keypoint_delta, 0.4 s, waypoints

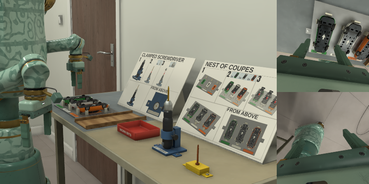R -309 340 1019, -1 100 0, -26 0 -96, 110. L -309 301 1718, 0 100 0, 52 0 -85, 70. Base. Camera 406, 0 19 98, 100 0 0

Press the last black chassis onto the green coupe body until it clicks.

done
